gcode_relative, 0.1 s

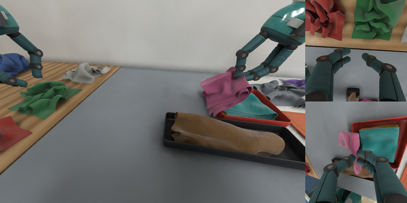R 521 -165 123, -2 34 -94, 2 -94 -34, 0, tips 0 -9 146, 12 9 146, -12 7 146. L 369 369 133, 0 0 -100, 100 4 -1, 27, tips 0 23 146, 12 -22 146, -12 -21 146. Base. Head 12 38. Camera 193 18 248, 77 16 -62, 21 -98 0

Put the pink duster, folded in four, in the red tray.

T1 G91 G1 X0.2 Y-5.0 Z-2.7 A0.0 B0.0 C0.0 S0.0
T2 G91 G1 X0.0 Y0.0 Z0.0 A0.0 B0.0 C0.0 S27.7
